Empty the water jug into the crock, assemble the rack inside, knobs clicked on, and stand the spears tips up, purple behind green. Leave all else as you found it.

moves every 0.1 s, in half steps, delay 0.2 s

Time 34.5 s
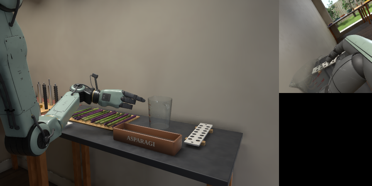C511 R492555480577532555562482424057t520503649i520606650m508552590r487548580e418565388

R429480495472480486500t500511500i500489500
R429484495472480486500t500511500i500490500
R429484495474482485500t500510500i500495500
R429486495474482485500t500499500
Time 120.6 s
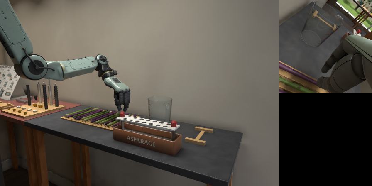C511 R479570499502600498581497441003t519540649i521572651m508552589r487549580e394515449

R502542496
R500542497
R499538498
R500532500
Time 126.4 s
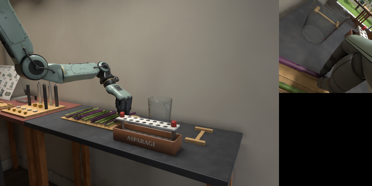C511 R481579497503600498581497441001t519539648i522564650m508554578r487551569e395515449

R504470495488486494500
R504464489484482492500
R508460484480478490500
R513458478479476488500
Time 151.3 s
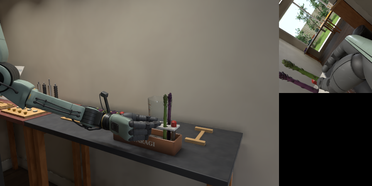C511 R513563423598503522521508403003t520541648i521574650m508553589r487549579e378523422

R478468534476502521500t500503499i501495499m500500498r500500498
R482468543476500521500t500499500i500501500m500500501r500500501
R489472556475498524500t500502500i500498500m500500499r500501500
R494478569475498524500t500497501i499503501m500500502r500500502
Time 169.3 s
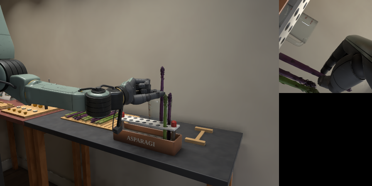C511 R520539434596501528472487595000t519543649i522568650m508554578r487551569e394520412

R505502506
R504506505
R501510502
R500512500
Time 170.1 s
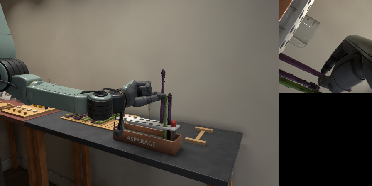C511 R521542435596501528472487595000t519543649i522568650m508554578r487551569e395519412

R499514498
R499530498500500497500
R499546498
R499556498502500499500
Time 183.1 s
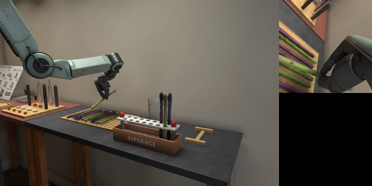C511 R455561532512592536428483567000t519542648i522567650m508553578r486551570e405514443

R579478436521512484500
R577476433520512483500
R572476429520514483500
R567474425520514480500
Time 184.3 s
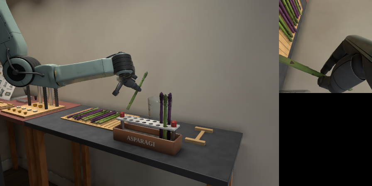C511 R500541482560553560441479578000t519542648i522567650m508553578r486551570e400518420

R518476404512522476500
R514482402511522474500
R513486400508522474500
R515492399508522474500
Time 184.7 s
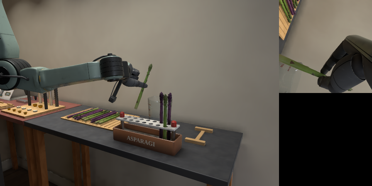C511 R505534460577535554450481584000t519542648i522567650m508553578r486551570e393520415

R518502404508522474500
R523514413506524475500
R528524434506522478500
R531528454504520482500
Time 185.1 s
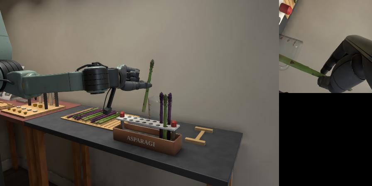C511 R509532438590515542461484590000t519542648i522567650m508553578r486551570e390521412

R528526477502516486500
R520522490500510490500
R512514496
R504504499500502500500
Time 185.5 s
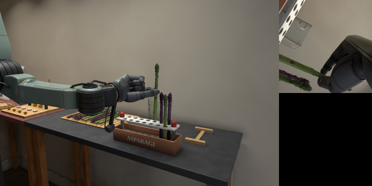C511 R516537428595501530471486594000t519542648i522567650m508553578r486551570e392520411

hold
hold
R498502504
R498504507
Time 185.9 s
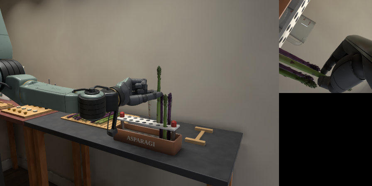C511 R517538428596501529472486595000t519542648i522567650m508553578r486551570e392520411

R499508506
R500514503
R500516500
R500514500
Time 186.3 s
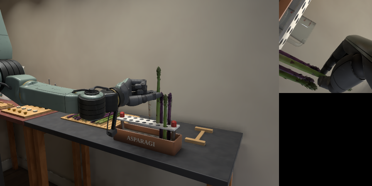C511 R517540429596501529472486595000t519542648i522567650m508553578r486551570e392520411

hold
hold
hold
R499514498502500499500
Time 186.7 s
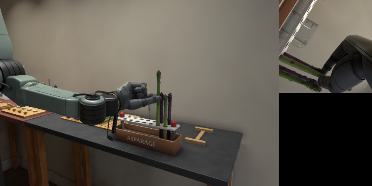C511 R517542429596501529472486595000t519542648i522567650m508553578r486551570e393520411

R499532498
R500546497503500500500
R500554497503500500500
R500552497503500500500
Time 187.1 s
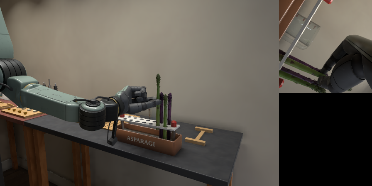C511 R516548428596500529472485595000t519542648i522567650m508553578r486551570e395519410

R499548498
R499538498
R499532498500500500500
R502524499
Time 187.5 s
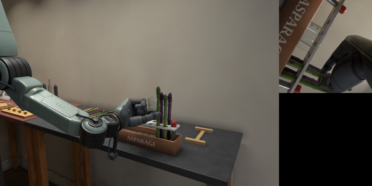C511 R516559428596499529472483594000t519542648i522567650m508553578r486551570e400517408

R500520500
hold
hold
hold
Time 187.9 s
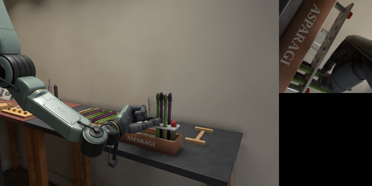C511 R516563428596499529472483594000t519542648i522567650m508553578r486551570e404516406

hold
Rt501505499i501495499
Rt500502500i500498500
Rt500499500i500500499
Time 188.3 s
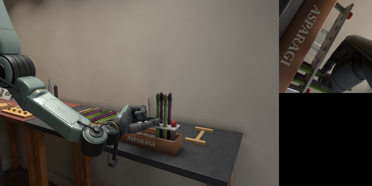C511 R516563428596499529472483594000t519542648i522567651m508553578r486551570e403516407

R500500500i500500499
Rt500499500i500501500
Ri500502500
Rt500497500i499503500
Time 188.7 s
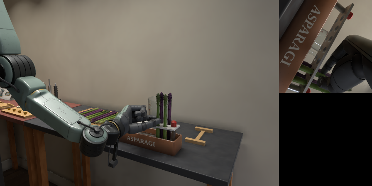C511 R516563428596499529472483594001t519540649i522568650m508553578r486551570e404516407

Rt500495500i499507500m500500502r500499503
Rt500496500m500498505r500499506
Rt500499500m500498506r501498507
Rm500498505r501499506
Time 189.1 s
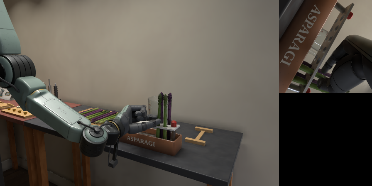C511 R516563428596499529472483594008t519536649i521574650m508553581r486550573e404516407

Rm500499504
R497500500m500500503r500500502
R484500495
R466500491t500502500i500497500m500502503r500500501
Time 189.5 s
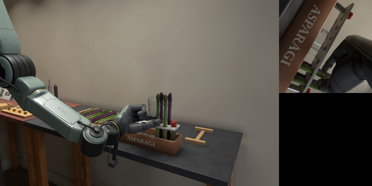C511 R516563428596499529472483594008t519536649i521576651m508551587r487549579e403516407

R454498489500498503500i501496499
R451494494498496504500t501506499i501493498m500501499r500500498
R453486508493492508500t500502500i500499500m500500501r500500501
R454480522488488514500t500503499i500498499m499500500r499500500
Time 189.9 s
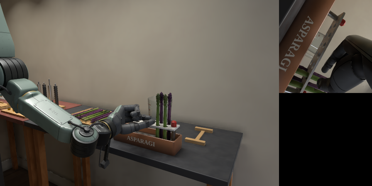C511 R507562426595501530471484594003t519539649i522571650m508552589r487549579e394519409

R456474541486484518500t500498501i500503501m500500501r500500501
R454472559486482521500t500499500i500501500m500500501
R453472575484480522500
R453476585482480523500
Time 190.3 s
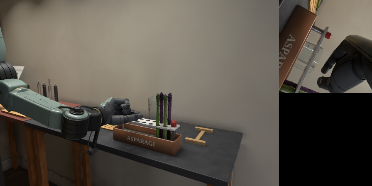C511 R497558435590518539462489592003t519540649i522572650m508552589r487549579e381522414

R453482588484482525500
R451488589484482525500
R451492592484482522500
R450496590484482522500
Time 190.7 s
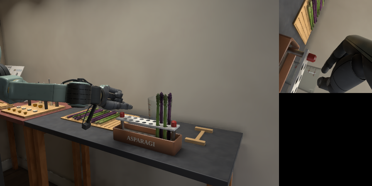C511 R486554454579540547452494587003t519540648i522572650m508552590r487549579e373523419

R449500588484482522500
R446504588484484522500
R443506588484484522500
R442508586484484522500
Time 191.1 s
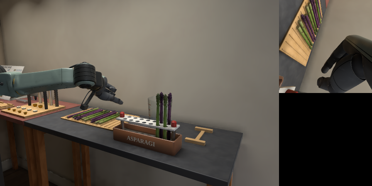C511 R474555474565558548443496582003t519540648i522572650m508552590r487549579e371523420

R441508584484484522500
R439512583484486522500
R437514582484486522500
R434514582484486522500
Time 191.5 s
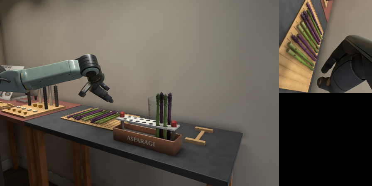C511 R460558492550574545436497577003t519540648i522572650m508552590r487549579e372523421

R434514582483486520500
R433516580481486522500
R433516580481488522500
R431516579481488522500
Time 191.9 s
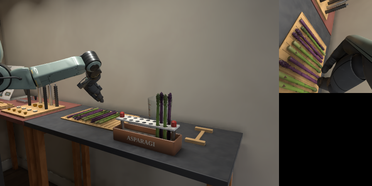C511 R445561510534587537429498571003t519540648i522572650m508552590r487549579e378523425

R430520577481488522500
R429522575480488523500
R431526574477488522500
R432530573477490522500
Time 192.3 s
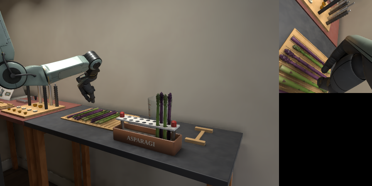C511 R429566526518595524424498565003t519540648i522572650m508552590r487549579e385521435

R441534562478490521500
R455536546482492519500
R468530531486494515500
R482524519490494510500
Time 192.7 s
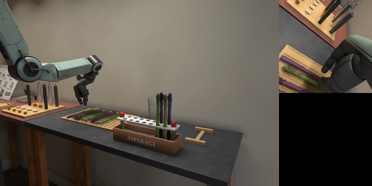C511 R415574538503600507421498561003t519540648i522572650m508552590r487549579e391516450

R492514509495496506500
hold
hold
R499500498
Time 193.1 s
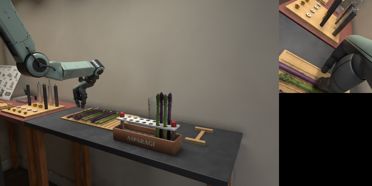C511 R413577541497600502419497559003t519540648i522572650m508552590r487549579e393513455

hold
R501508502
R504518505
R504524505498500501500
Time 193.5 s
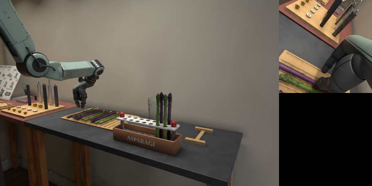C511 R413578541497600502419496559003t519540648i522572650m508552590r487549579e393513455

R502526503
R501522502
R500516500
R502510499
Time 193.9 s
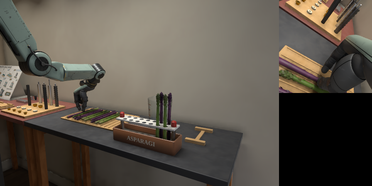C511 R413583541496600501419496559003t519540648i522572650m508552590r487549579e395512457

R503508498
R500506500
R494504505t500500501
hold
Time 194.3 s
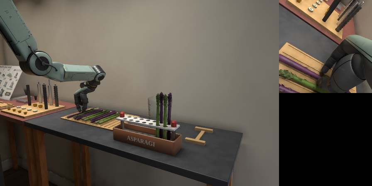C511 R414585541497600502419496559003t519540648i522572650m508552590r487549579e395512457

R499502498
R503504498
R502506499
R500506500
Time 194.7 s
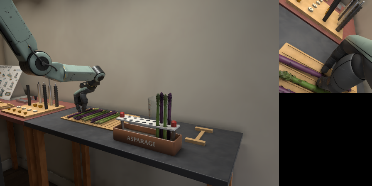C511 R413585541497600502419496559002t519540649i522572650m508552590r487549579e395512457

Rt500499500
hold
Rt500503500
Rt499505500i500497501
Rt499506500
